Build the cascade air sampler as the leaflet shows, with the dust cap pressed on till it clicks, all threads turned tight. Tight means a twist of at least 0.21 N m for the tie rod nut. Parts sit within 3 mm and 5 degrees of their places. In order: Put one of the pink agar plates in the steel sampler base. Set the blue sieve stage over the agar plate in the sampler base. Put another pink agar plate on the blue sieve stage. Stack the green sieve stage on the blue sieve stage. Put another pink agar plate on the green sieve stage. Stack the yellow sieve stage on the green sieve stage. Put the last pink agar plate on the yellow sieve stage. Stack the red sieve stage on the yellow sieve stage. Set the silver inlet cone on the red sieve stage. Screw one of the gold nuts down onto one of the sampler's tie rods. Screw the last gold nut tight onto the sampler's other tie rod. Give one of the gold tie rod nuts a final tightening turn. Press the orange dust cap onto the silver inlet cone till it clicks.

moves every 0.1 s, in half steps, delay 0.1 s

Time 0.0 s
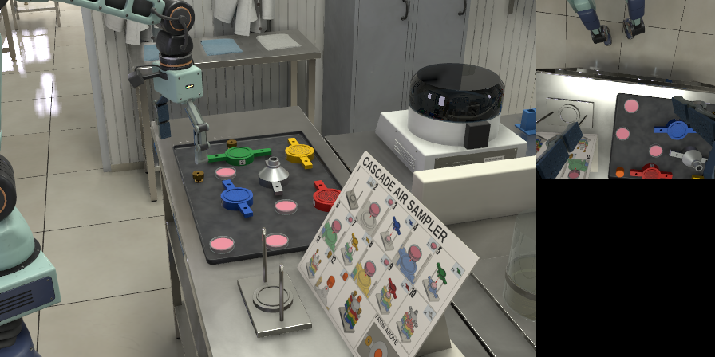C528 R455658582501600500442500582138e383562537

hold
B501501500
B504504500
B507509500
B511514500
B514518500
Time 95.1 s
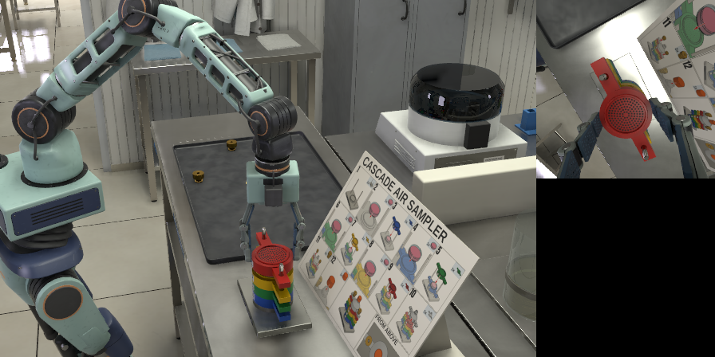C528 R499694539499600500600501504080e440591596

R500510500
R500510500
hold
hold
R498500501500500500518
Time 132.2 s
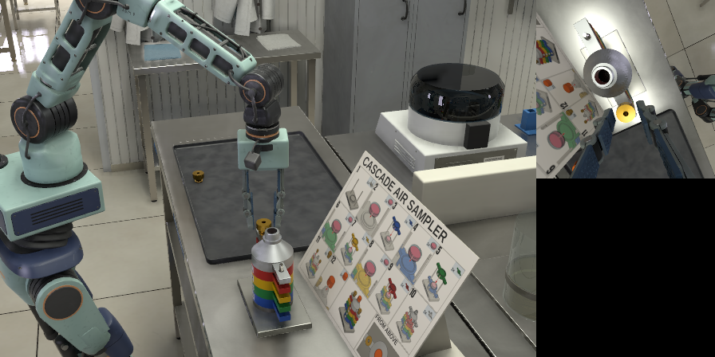C528 R495684555500600500400500496039e422578589

hold
hold
hold
hold
hold
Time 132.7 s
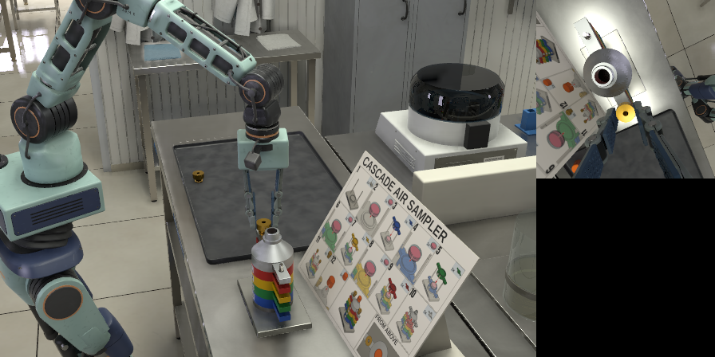C528 R495684555500600500400500496029e422578589

R500500500500500500490
hold
hold
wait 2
R500500500500544500500
R500502500500588500500
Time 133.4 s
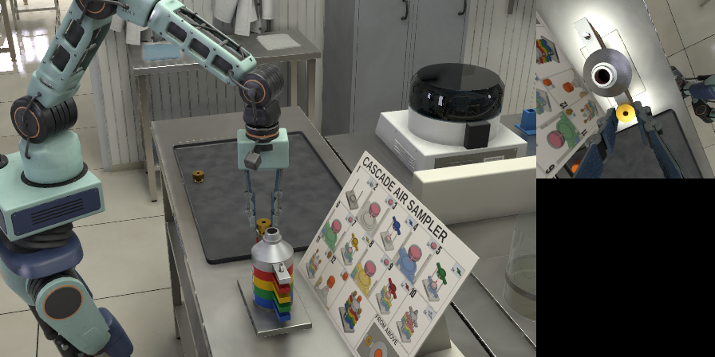C528 R495684555500600500400500500029e422578589

R500502500500602500500
R500502500500602500500
R500502500501604502500
R500502500501606502500
R500502500499606503500
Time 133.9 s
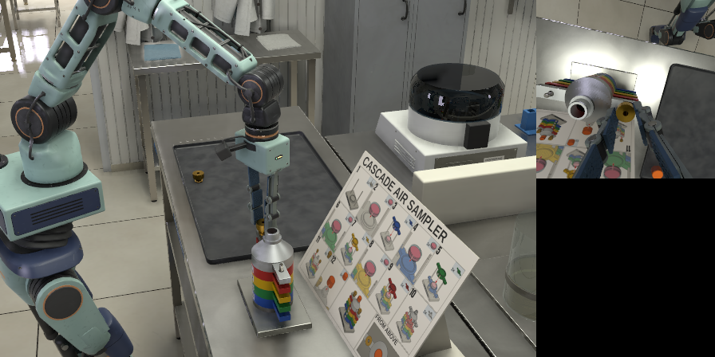C528 R495684555501600500444500583029e425578594

R500502500499604503500
R500502500501604502500
R500502500500602500500
R500502500500602500500
R500502500501604502500
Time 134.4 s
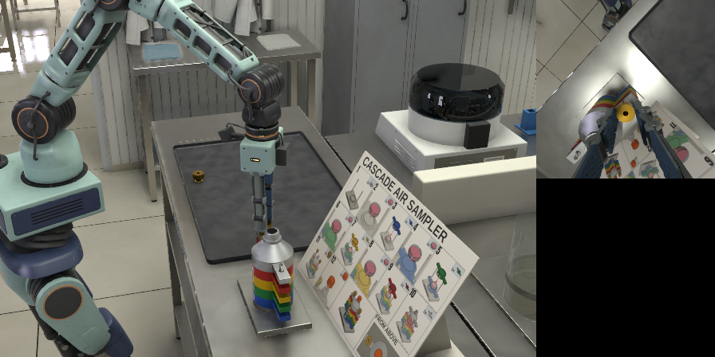C528 R495684555500600500538500593029e428579600

R500502500501604502500
R500502500500604500500
R500502500498604501500
R500502500499604503500
R500502500501604502500
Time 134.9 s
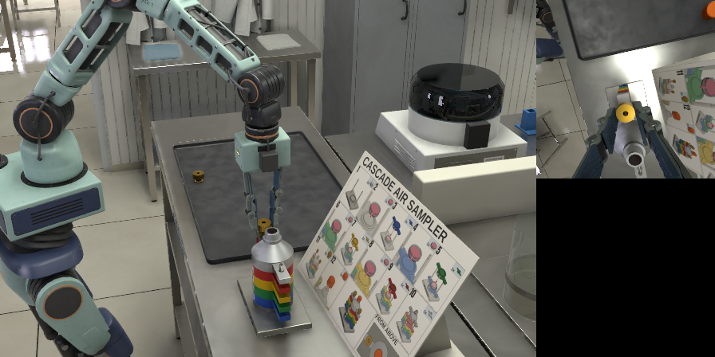C528 R495684555500600500598500519029e431581606

R500502500500602500500e519514528
R500502500498602501500
R502502499499604503500
R502502499499602503500
R502502499499604503500
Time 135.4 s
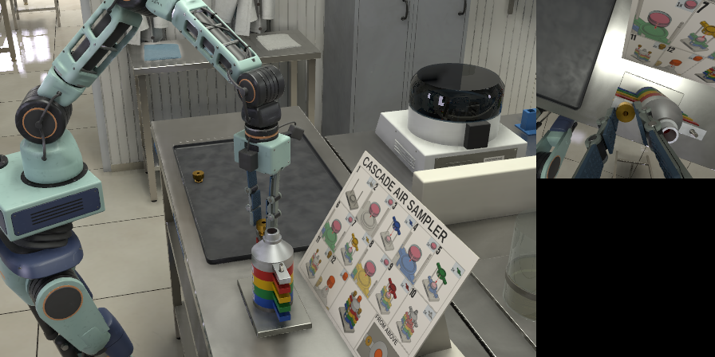C528 R495684555500600500570500429029e436584613

R502502499501604502500
R502502499500604500500
R502502499498602501500
R502502499499594503510
R502502499500560500500
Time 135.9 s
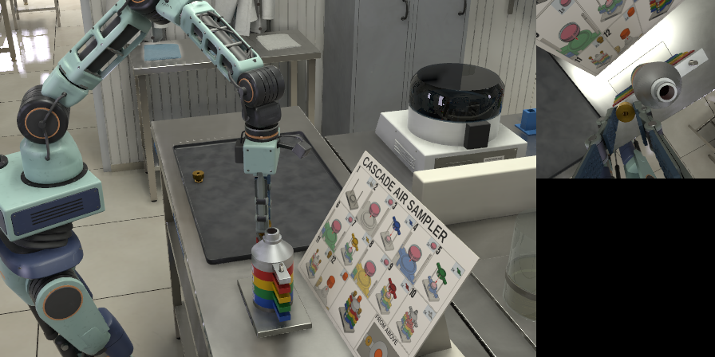C528 R495684555500600500480500402029e440589619

hold
hold
R500500500498492501500
R500500500500456500500
R500500500500416500500
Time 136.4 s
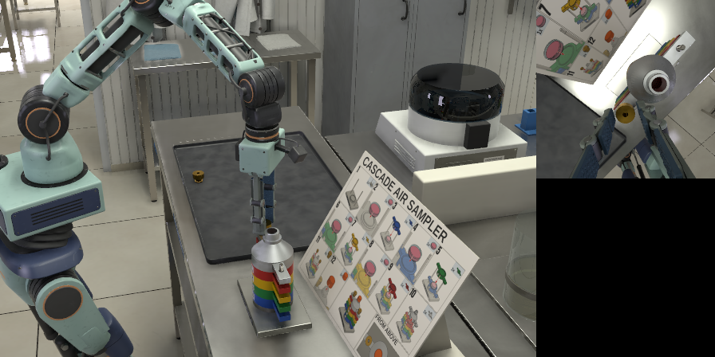C528 R495685555500600500470500405039e442590621

R499498498500400500500
R500500500500396500500
R500500500500398500500
R500500500501396497500
R500500500502396499500
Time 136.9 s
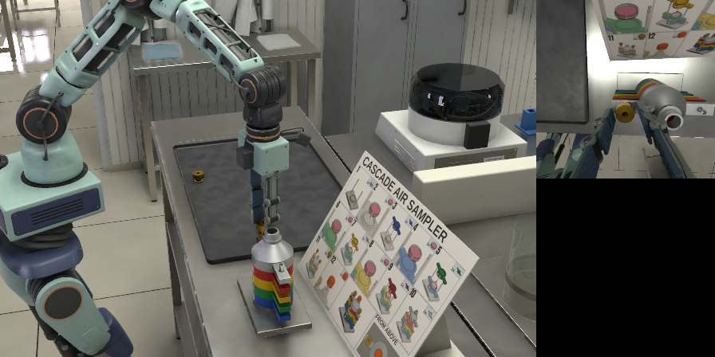C528 R495685555500600500559500419039e437586615

R500500500500396500500
R500500500500396500500
R498498501502396499500
R500500500502396499500
R500500500499396498500
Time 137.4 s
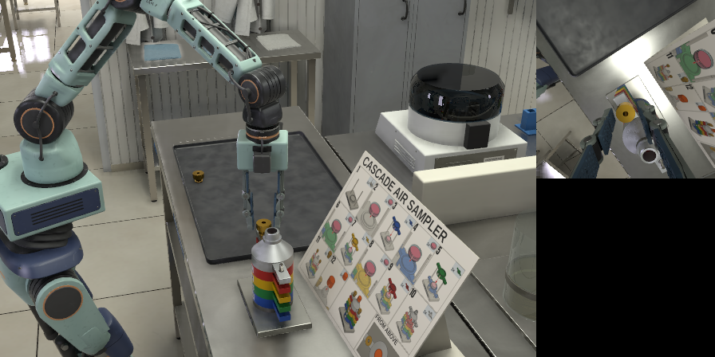C528 R495684555500600500600500506039e433582608

R501500502499398498500
R500498500502396499500
R501500497502396499500
R500500500500396500500
R498500501500396500500
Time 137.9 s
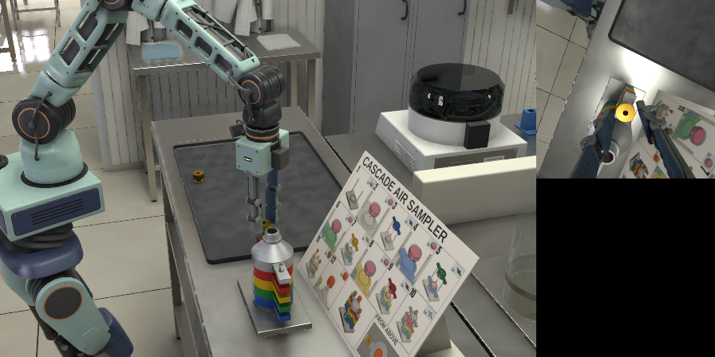C528 R495685555500600500551500586039e429580602

R500500500500396500500
R500500500500398500500
R500500500502400499500
R500500500502398499500
R500500500500396500500
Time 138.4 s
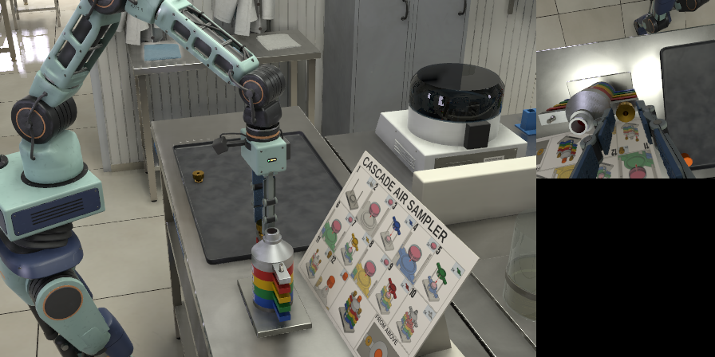C528 R495684555500600500456500590039e426579596

R500500500499398498500
R500500500502398499500
R500500500500398500500
R500500500500404500500
R499500503500440500500
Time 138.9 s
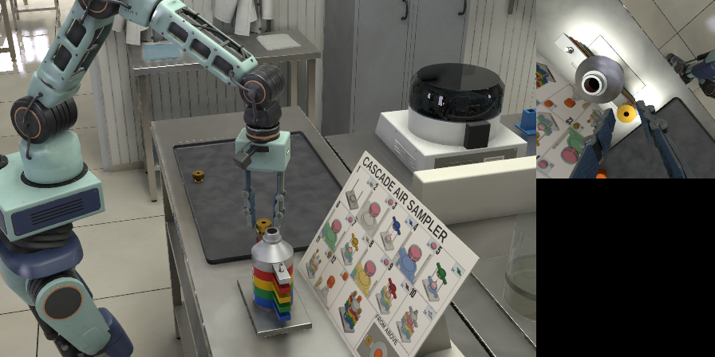C528 R496684555500600500401500514039e423579590

hold
R500500500502498499500
R500500500502500499483
hold
hold
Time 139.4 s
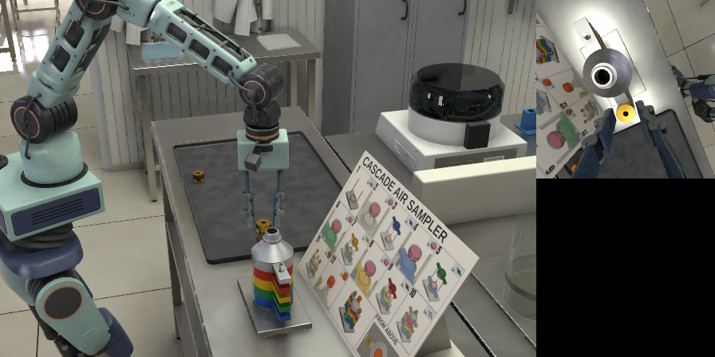C528 R495684555500600500400500496032e422578589

hold
hold
hold
R500500500500500500490
hold
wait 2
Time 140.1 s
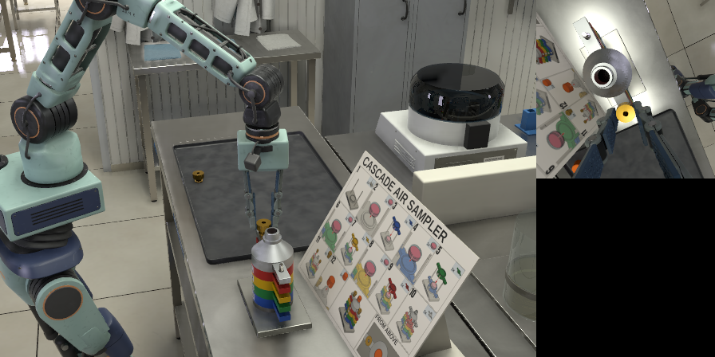C528 R495684555500600500400500496029e422578589

hold
R500500500498544501500
R500500500498588501500
R500500500500604500500
R500500500500604500500
R500500500501604502500
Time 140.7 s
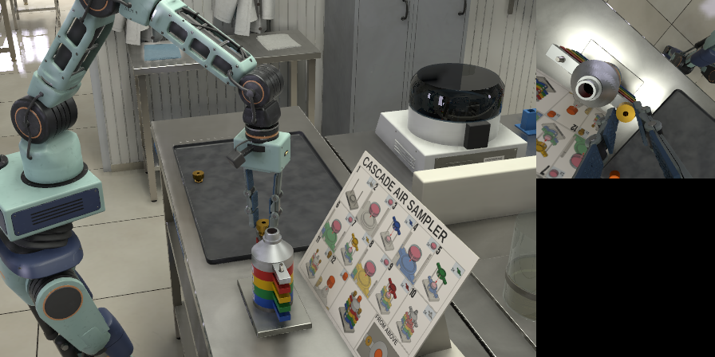C528 R495684555500600500411500546029e424578592

R500500500499604503500
R500500500499604503500
R500500500501604502500
R500500500500604500500
R500500500500602500500
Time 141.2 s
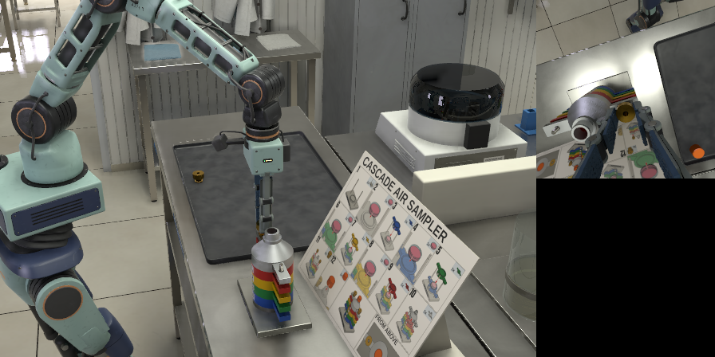C528 R495684555500600500490500600029e427579598

R500500500500606500500
R500500500501604502500
R500500500501602502500
R500500500498602501500
R500500500498606501500
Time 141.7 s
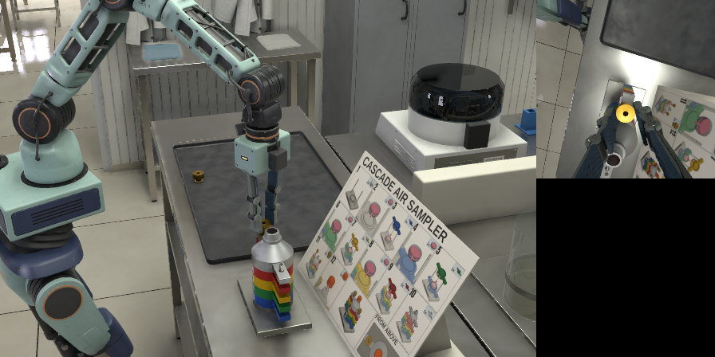C528 R495685555500600501577499564029e430580603

R502502499499602503500
R502502499499602503500e522514529
R502502499499604503500
R500502500498604501500
R500502500498604501500
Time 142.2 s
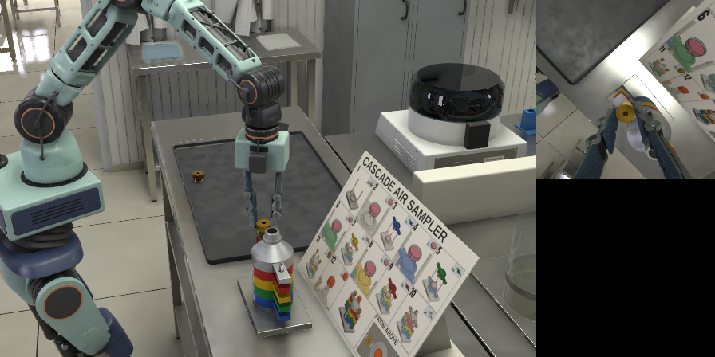C528 R495685555500600500596500471029e434583610

R502502499501604502500
R502502499501604502500
R502502499501602502500
R502502499498602501500
R502502499498602501500
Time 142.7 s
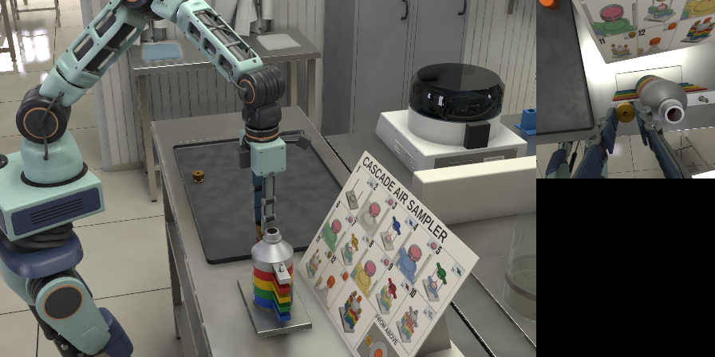C528 R495685555500600500528500404029e439587617

R502500499500596500510
R502500499500560500500
R499502498499520503500
hold
R498500501500492500500
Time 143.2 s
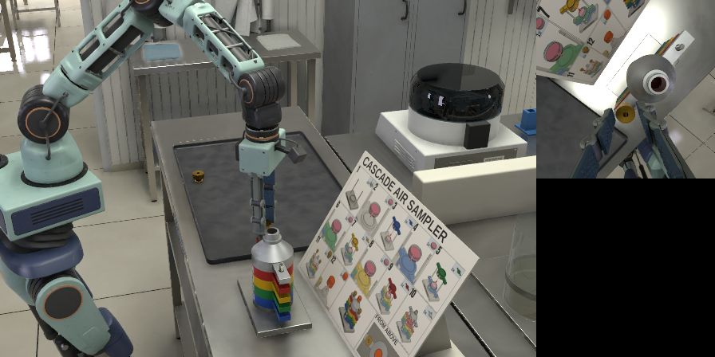C528 R495685555500600500463500407039e442590621

R498500501499456498500
R500500500500416500500
R500500500500400500500
R500500500502398499500
R500500500502398499500
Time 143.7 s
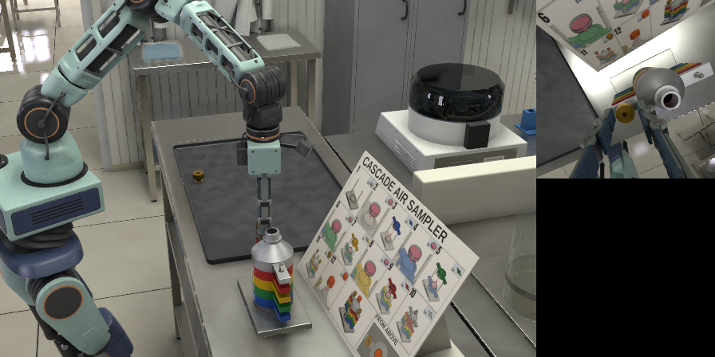C528 R495685555500600500515500401039e439587617

R502498499499396498500
R500500500499398498500
R498500501502396499500
R500500500502396499500
R502500499500396500500
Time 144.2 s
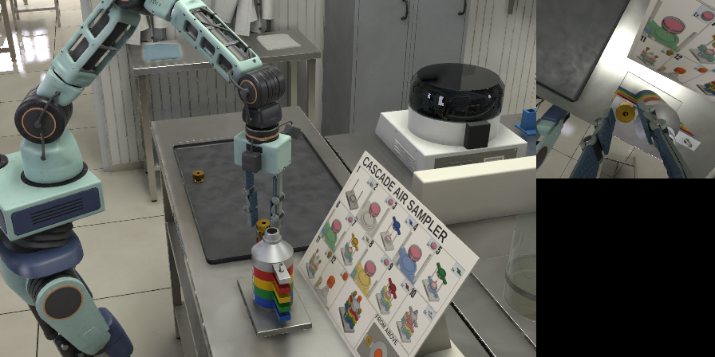C528 R495685555500600500590500457039e434583610

R500500500500396500500
R500498500501398497500
R498500501501398497500
R498500501500394500500
R500500500500396500500
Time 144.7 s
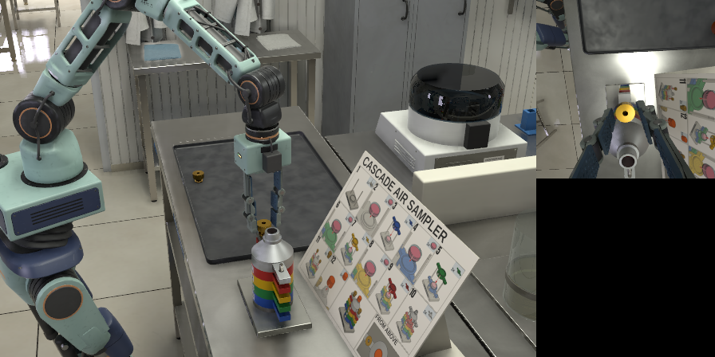C528 R495685555500600500585500552039e430580604

R500500500500398500500
R500500500500398500500
R501500502502396499500
R500500500502396499500
R499500498499396498500
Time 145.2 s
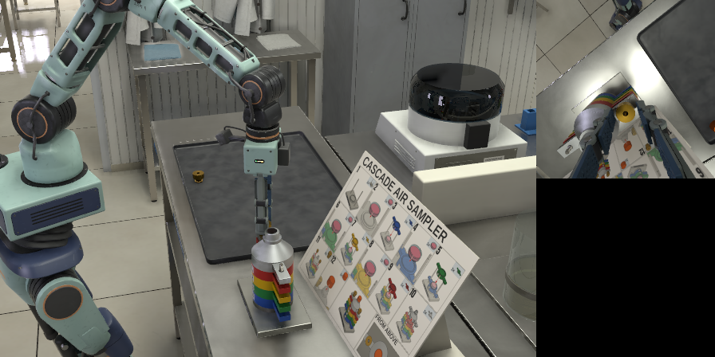C528 R495685555500600500504500600039e427579598

R500500500499398498500
R500500500500398500500
R500500500500396500500
R500500500500396500500
R500500500502398499500
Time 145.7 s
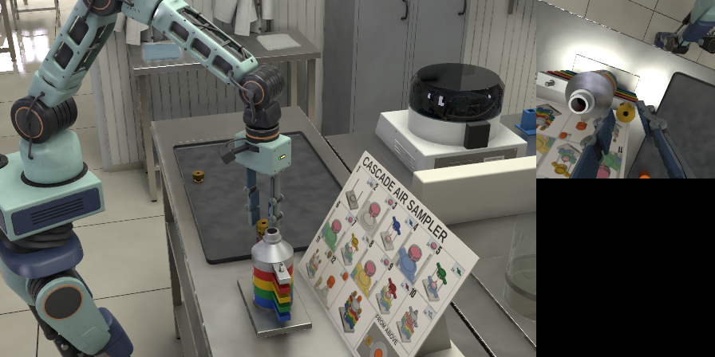C528 R495685555500600500418500558039e424578592

R500500500502404499500
R500500500500442500500
R500500500500480500500
hold
R500500500500502500483
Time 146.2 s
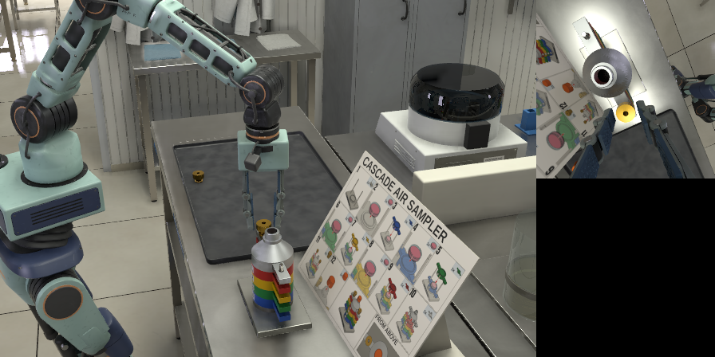C528 R495685555500600500400500496039e422578588

hold
R500500500500500500500
hold
hold
hold
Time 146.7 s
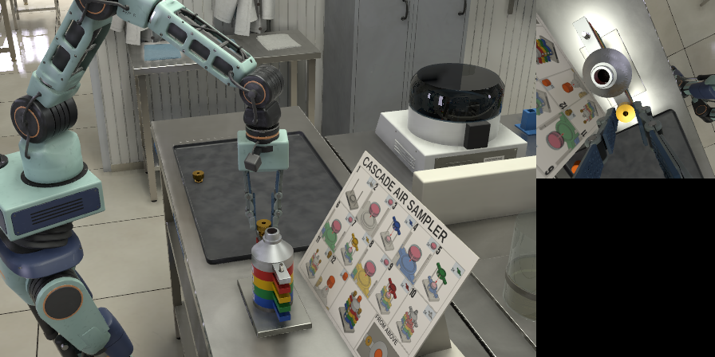C528 R495685555500600500400500496029e422578589

R500500500500500500490
hold
hold
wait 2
R500500500500544500500
R500500500500588500500
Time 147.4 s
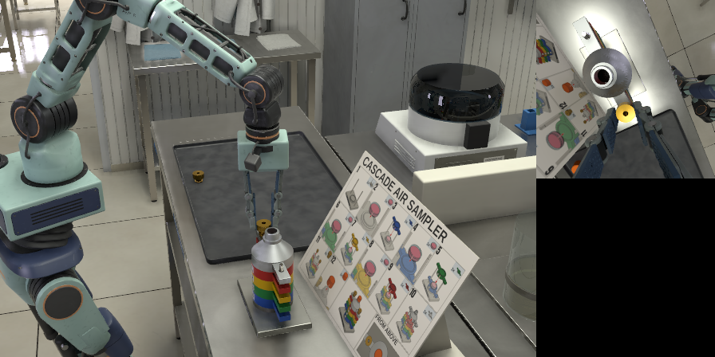C528 R495685555500600500400500501029e422578589

R500500500498602501500
R500500500498602501500
R500500500500602500500
R500500500500604500500
R500500500501606502500
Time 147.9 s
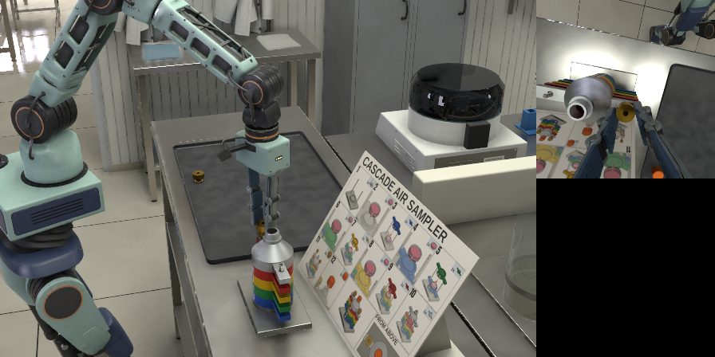C528 R495685555501600500443500582029e425578594

R500500500501606502500
R500500500501604502500
R500500500501604502500
R500500500501602502500
R500500500501602502500
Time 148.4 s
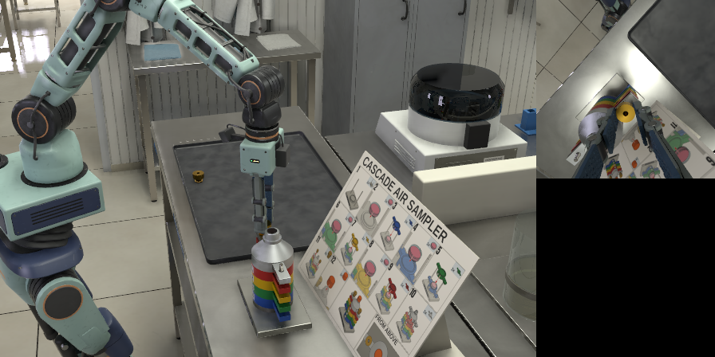C528 R495685555500600500538500593029e428579600

R500500500500606500500e517508529
R500500500498604501500
R500500500498604501500
R500502500498602501500
R500502500499604503500
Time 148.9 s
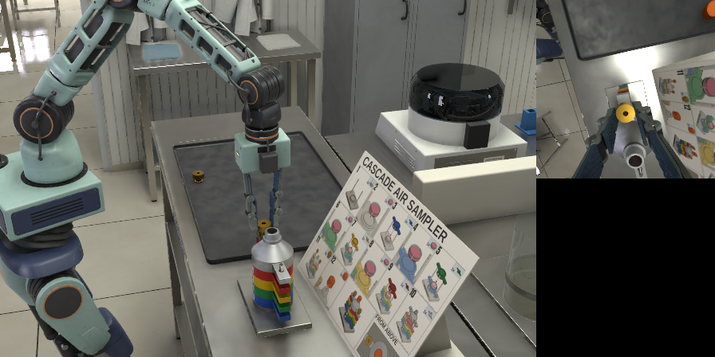C528 R495685555501600500598499519029e432581607

R500502500501604502500
R500502500501602502500
R502502499499602503500
R502502499499604503500
R502502499499604503500
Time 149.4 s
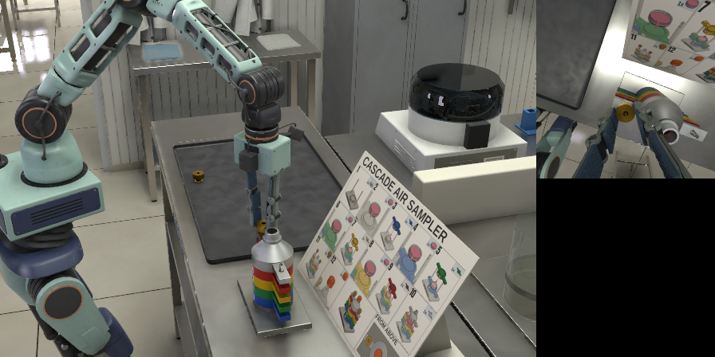C528 R495685555500600500571500429029e436584613

R502502499498604501500
R502502499500604500500
R502502499500604500500
R502502499501594502500
R502500499501560502500
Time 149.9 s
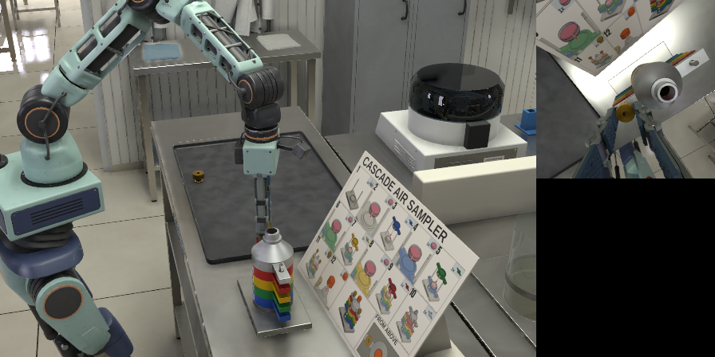C528 R495685555500600500480500402028e440589619

hold
R502500499500504500500
hold
hold
R502500499499498498513
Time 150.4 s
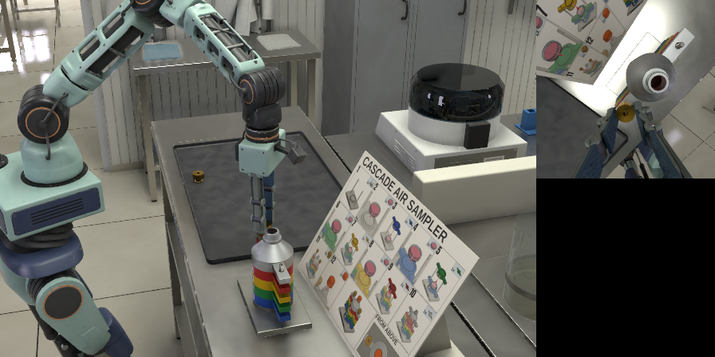C528 R495685555500600500462500407028e442591621

hold
hold
hold
R500498500
R500484500
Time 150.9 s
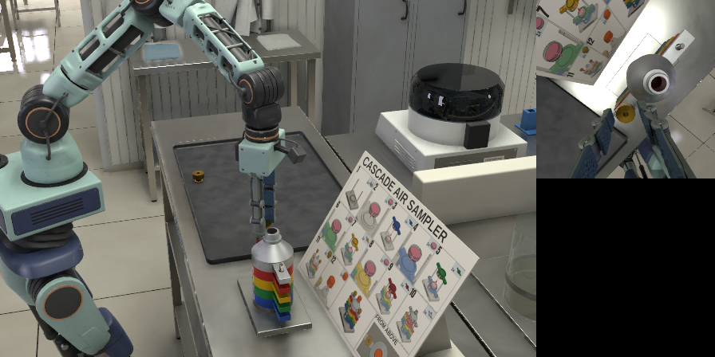C528 R495685555501600500463500407042e442590621

R497464504
R493444513501494502500
R489436526501488502500
R482460548500478500500
R476494566500470500503
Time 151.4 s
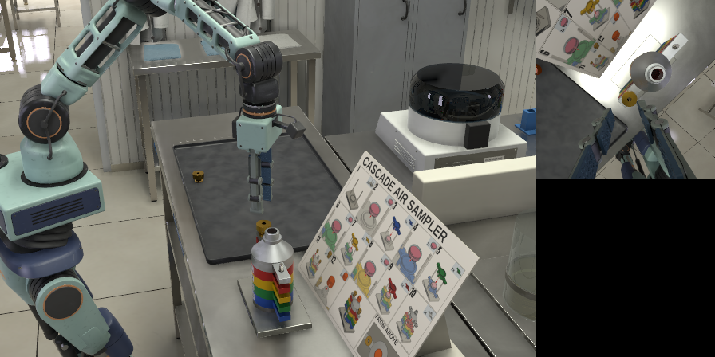C528 R494673560500600500469500405042e437586623

R474514572500466500500
R473518570500464500500
R472520573501464502500
R471520575501464502504
R474522572500464500500
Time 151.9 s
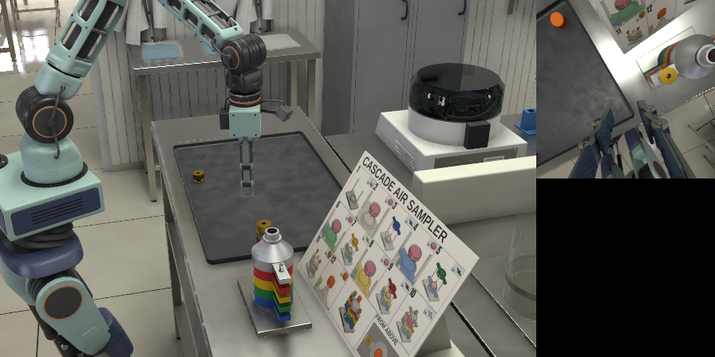C528 R486676580500600500502500400042e424577632

R473522570500466500500
R471522571501466502500
R473522570501464502500
R474522572500464500500
R472520573500464500503
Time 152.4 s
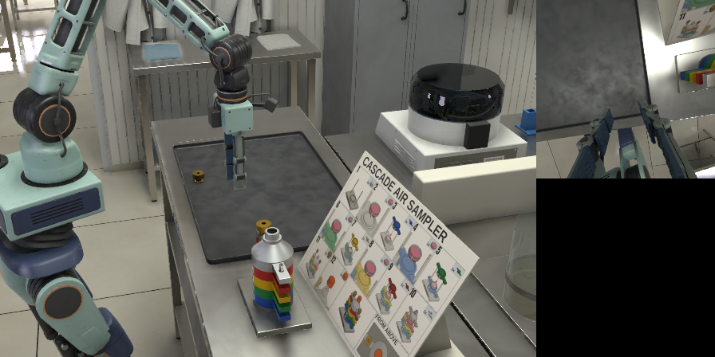C528 R479683599500600500535500407046e412571636

R471520571501464502500
R473522570501466502500
R475522569500466500500
R473520570500464500500
R473520570503464501500
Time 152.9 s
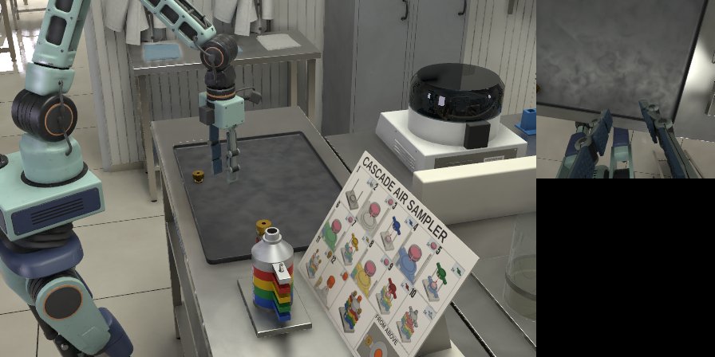C528 R472689619500600499565499424049e403568637

R473522570503466501503
R473522570500466500500
R473522570500464500500
R473522570500464500500
R473520570501466502500
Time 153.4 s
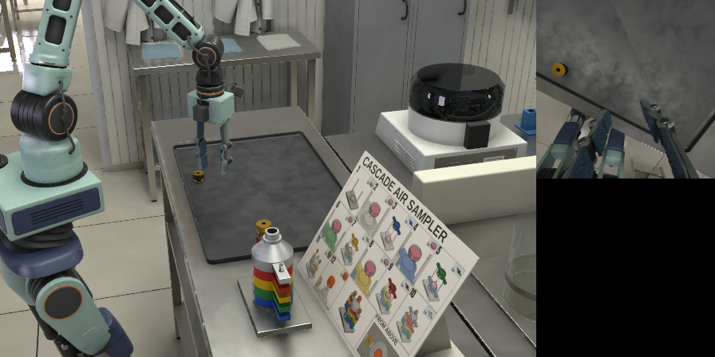C528 R465695639500600499587499450052e398567639

R473520570503466501500
R473522570502464499500
R473522570500464500500
R473522570501466502500
R474524572503466501500
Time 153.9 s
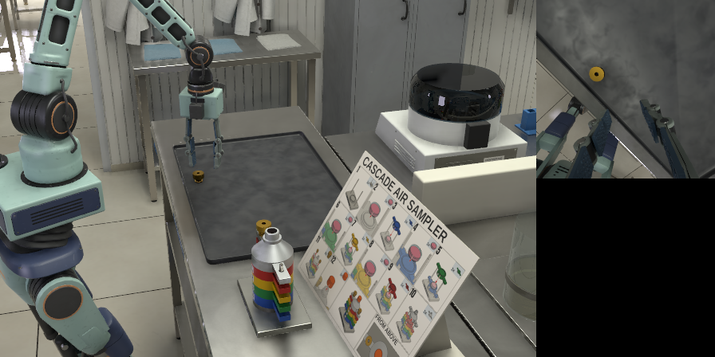C528 R457701658500600499598500482052e396568645

R475526569502466499500
R478532558502468499500
R484540547500472500500
R490540528501484502500
R494532514
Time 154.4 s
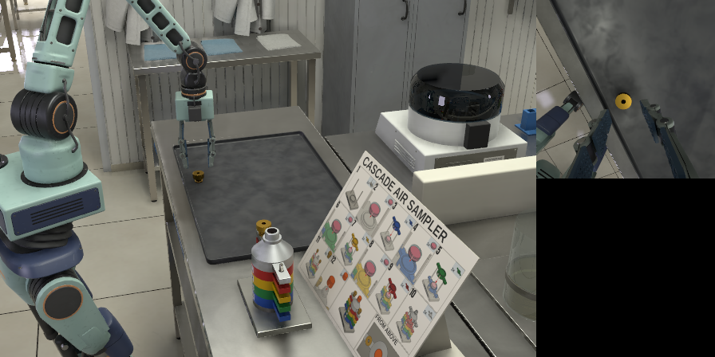C528 R452710674500600499599500511052e398573654

R499518503
R500504500502500499500
hold
hold
R500510500
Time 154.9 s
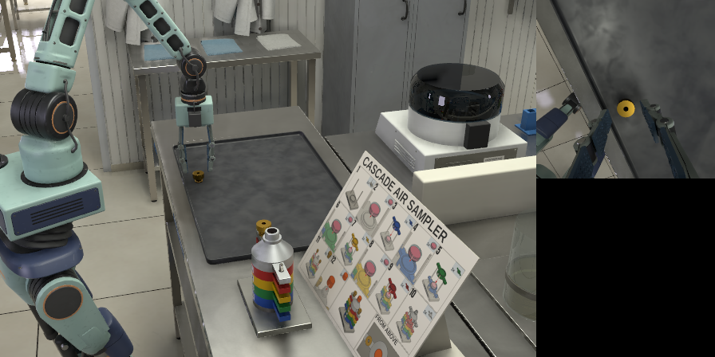C528 R451713675500600500599500512052e400575656

R501520502
R501522502
R501516502
R500508500
hold
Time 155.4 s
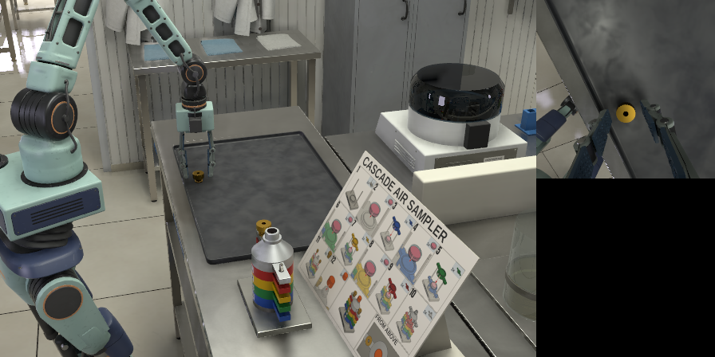C528 R451718676500600500599500511052e402577658

R500500500
hold
R500500500500500500470
hold
hold
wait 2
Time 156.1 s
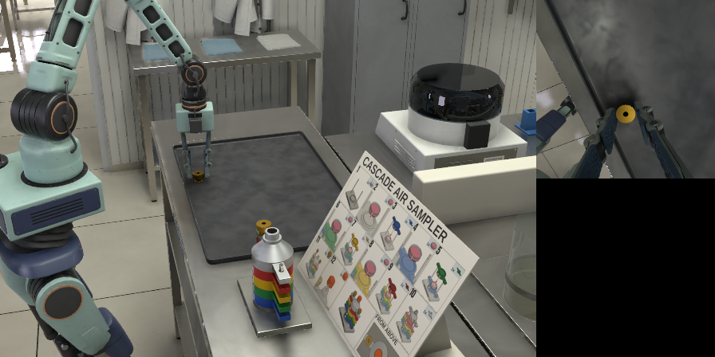C528 R451718676500600500599500511029e402577658

hold
R500496500
R500482500
R501462497500500500490
R504440487500494500500
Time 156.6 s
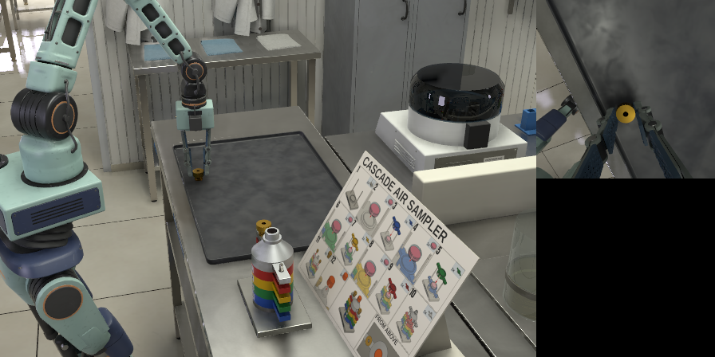C528 R451715676500600500599500512029e401576657

R510426472500488500500
R517434451500478500500
R524450434500468500500
R530464424500464500500
R530472419498464501500
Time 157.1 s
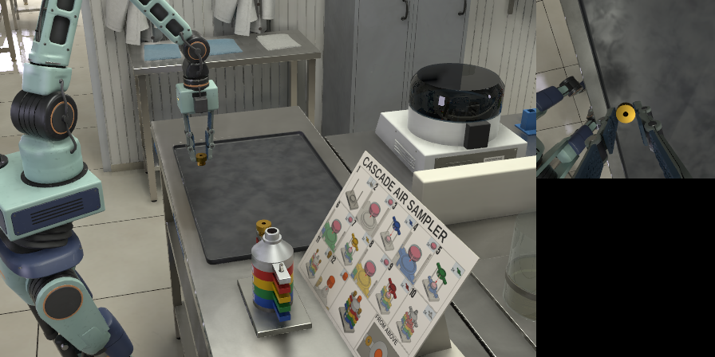C528 R456698663500600501595499531029e396568643

R532476418498464501500
R531476416500464500500
R531474416500464500500
R531474416500464500500
R532476418499464498500
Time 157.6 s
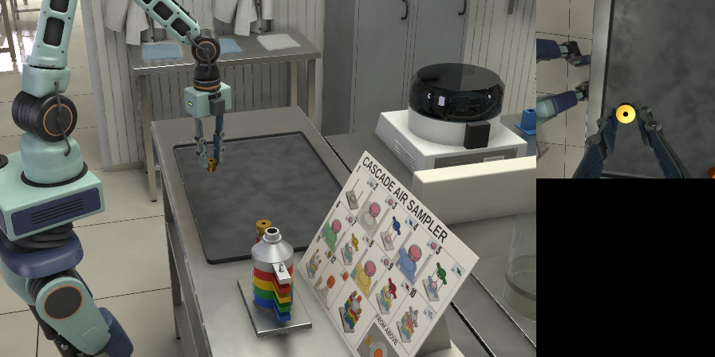C528 R464691640500600501579500561029e397565632

R531476416497462499500
R531474416497462499500
R530474419500464500500
R530476419500464500500
R531476416500464500500
